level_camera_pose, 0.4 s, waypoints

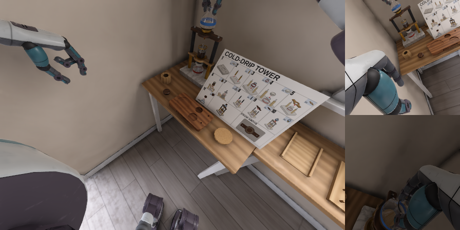R 180 173 715, -1 100 2, -50 -2 87, 33, tips 21 30 153, 30 83 154, 6 84 154. L -354 263 347, 0 100 0, -66 0 -75, 22, tips 21 -29 154, 22 -87 155, 9 -55 93. Base. Camera 556, 0 83 55, 100 0 0
R545543429499600502450498587033t500500500i500500500m500500500 L411566337500600500434500425022t500500500i500500500m500500500 B500500500

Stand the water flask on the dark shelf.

R545546429499600502450498587018t502523494i500485496m501492497 L411566337500600500434500425021t501500500i501500500
